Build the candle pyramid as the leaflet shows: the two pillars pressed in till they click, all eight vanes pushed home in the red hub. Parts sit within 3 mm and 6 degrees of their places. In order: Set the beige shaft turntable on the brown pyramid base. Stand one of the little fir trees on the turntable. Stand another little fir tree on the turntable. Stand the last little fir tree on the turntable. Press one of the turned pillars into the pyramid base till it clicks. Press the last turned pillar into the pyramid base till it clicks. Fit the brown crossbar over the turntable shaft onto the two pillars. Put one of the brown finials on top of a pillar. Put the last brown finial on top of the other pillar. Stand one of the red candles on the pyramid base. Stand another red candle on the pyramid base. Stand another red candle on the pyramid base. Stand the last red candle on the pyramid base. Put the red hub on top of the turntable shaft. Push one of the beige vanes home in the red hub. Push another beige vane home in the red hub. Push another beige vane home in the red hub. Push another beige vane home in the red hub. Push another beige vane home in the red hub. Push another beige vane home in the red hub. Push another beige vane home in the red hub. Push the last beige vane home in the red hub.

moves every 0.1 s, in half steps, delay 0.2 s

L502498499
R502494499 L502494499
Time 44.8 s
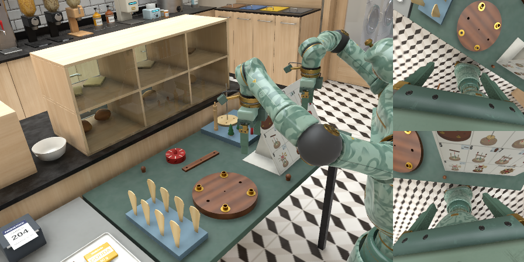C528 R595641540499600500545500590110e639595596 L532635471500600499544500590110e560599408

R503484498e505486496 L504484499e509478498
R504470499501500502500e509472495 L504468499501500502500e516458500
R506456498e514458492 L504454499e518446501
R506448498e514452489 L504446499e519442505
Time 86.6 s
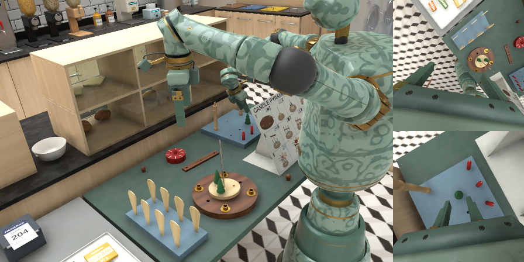C528 R551686637536591521552499415037e591600641 L485596449500600500509500600110e542556407

hold
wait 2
R502510499500500500511
R506522501
R507532502
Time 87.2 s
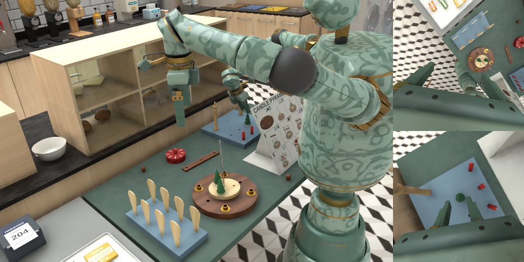C528 R551686638536591521552500415037e591600641 L485596449500600500509500600110e542556407

R508538504500498500500
R508540504
R508540504500500500500
R507534505
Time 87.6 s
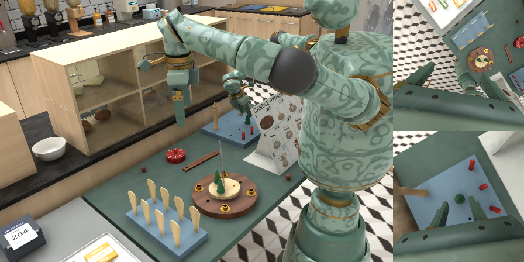C528 R553694639536591522553500415048e590603640 L485596449500600500509500600110e542556407

R507526505
R504514502
hold
hold
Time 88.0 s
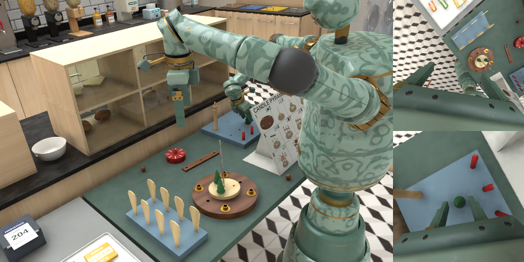C528 R554700640536591522552500415048e588605640 L485596449500600500509500600110e542556407

hold
R500500500
R500500500500500500460
R500500500500500500460
R502498499500500500464
hold
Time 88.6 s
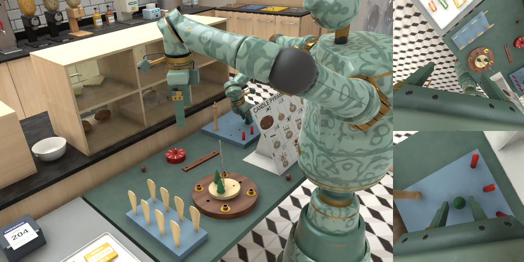C528 R554700640536591522552500415036e588605640 L485596449500600500509500600110e542556407

hold
R500500500
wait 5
R500488500
R500474500
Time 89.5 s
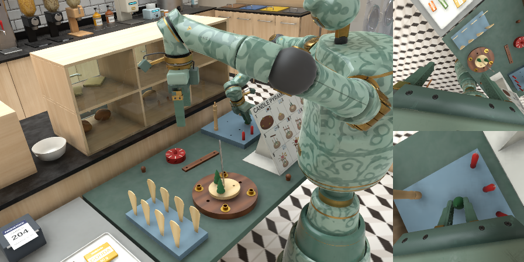C528 R554700640536591522552500415024e588605640 L485596449500600500509500600110e542556407

R500460500
R499450498
R488438489
R474430474
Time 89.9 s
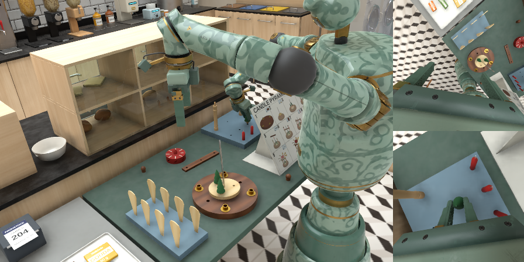C528 R554696640536591522552500415024e590603640 L485596449500600500509500600110e542556407

R457426455
R446428438
R440434428497492500500
R443440423494484499500
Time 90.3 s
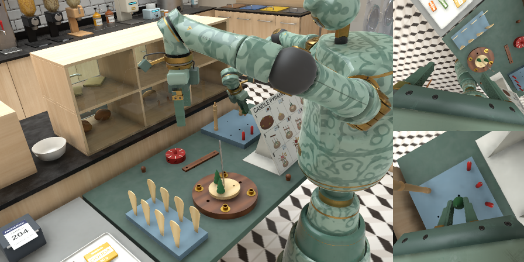C528 R549682635535591522552500415024e590599641 L485596449500600500509500600110e542556407

R445446418491474502500
R447450414488466504500
R451454413487464506500
R456454410489462506500
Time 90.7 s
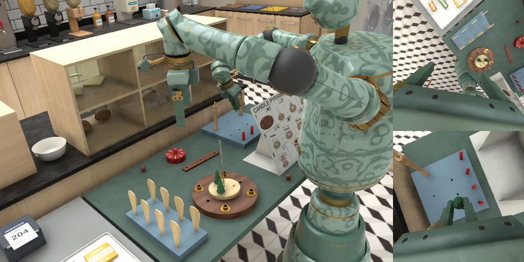C528 R536669619533592522561497421024e579595637 L485596449500600500509500600110e542556408

R462458408489462506500
R465460405491462505500
R468462403491462505500
R471464400491460505500
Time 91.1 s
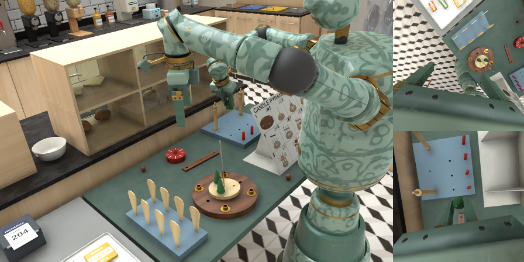C528 R527660600523595523581495441024e568591631 L485596449500600500509500600110e542556408

R479468397492460506500
R483470396494460505500
R488474395495462504500
R492478394497462505500
